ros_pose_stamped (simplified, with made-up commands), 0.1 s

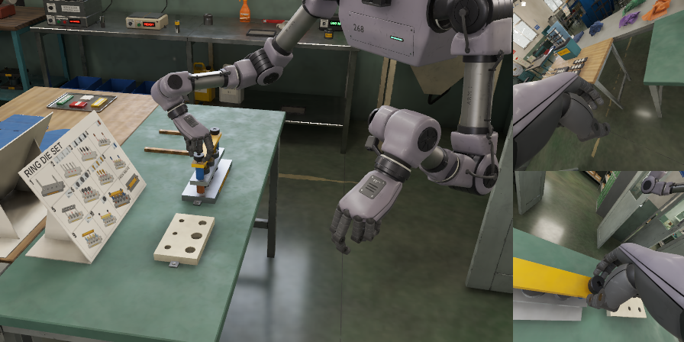R 356 -423 156, 0 -1 -100, -43 90 -1, 38, tips 15 21 125, 23 73 126, 5 73 125, -11 40 66, -27 38 59. L 439 311 314, 0 0 -100, -100 0 0, 36, tips 15 -21 124, 23 -72 125, 5 -72 126, -11 -40 66, -27 -37 59. Base. Camera 1027 812 869, -51 -71 -48, -81 58 2
right_pose: {position: {x: 0.3559, y: -0.4228, z: 0.1559}, orientation: {x: -0.220, y: 0.976, z: -0.003, w: 0.000}}
right_gripper: {position: 0.0376}
right_thumb: {thumb_x: 0.0151, thumb_y: 0.0206, thumb_z: 0.1246}
right_index: {index_x: 0.0228, index_y: 0.0729, index_z: 0.1256}
right_middle: {middle_x: 0.0050, middle_y: 0.0735, middle_z: 0.1250}
right_ring: {ring_x: -0.0113, ring_y: 0.0402, ring_z: 0.0661}
right_little: {little_x: -0.0271, little_y: 0.0378, little_z: 0.0590}
left_pose: {position: {x: 0.4388, y: 0.3106, z: 0.3137}, orientation: {x: 0.708, y: -0.706, z: -0.002, w: 0.001}}
left_gripper: {position: 0.0361}
left_thumb: {thumb_x: 0.0150, thumb_y: -0.0212, thumb_z: 0.1241}
left_index: {index_x: 0.0228, index_y: -0.0724, index_z: 0.1254}
left_middle: {middle_x: 0.0050, middle_y: -0.0721, middle_z: 0.1255}
left_ring: {ring_x: -0.0113, ring_y: -0.0399, ring_z: 0.0661}
left_little: {little_x: -0.0270, little_y: -0.0373, little_z: 0.0595}
base: {forward: 0.0000, left: 0.0000, turn_left: 0.000}

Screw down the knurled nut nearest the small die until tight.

right_pose: {position: {x: 0.3559, y: -0.4228, z: 0.1559}, orientation: {x: -0.147, y: 0.989, z: -0.003, w: 0.000}}
right_gripper: {position: 0.0137}
right_thumb: {thumb_x: 0.0151, thumb_y: 0.0306, thumb_z: 0.1246}
right_index: {index_x: 0.0218, index_y: 0.0669, index_z: 0.1256}
right_middle: {middle_x: 0.0050, middle_y: 0.0645, middle_z: 0.1250}
right_ring: {ring_x: -0.0113, ring_y: 0.0402, ring_z: 0.0662}
right_little: {little_x: -0.0274, little_y: 0.0377, little_z: 0.0591}
left_pose: {position: {x: 0.4386, y: 0.3106, z: 0.3137}, orientation: {x: 0.708, y: -0.706, z: -0.002, w: 0.001}}
left_gripper: {position: 0.0362}
left_thumb: {thumb_x: 0.0151, thumb_y: -0.0214, thumb_z: 0.1245}
left_index: {index_x: 0.0231, index_y: -0.0717, index_z: 0.1255}
left_middle: {middle_x: 0.0050, middle_y: -0.0719, middle_z: 0.1256}
left_ring: {ring_x: -0.0113, ring_y: -0.0397, ring_z: 0.0660}
left_little: {little_x: -0.0271, little_y: -0.0373, little_z: 0.0593}
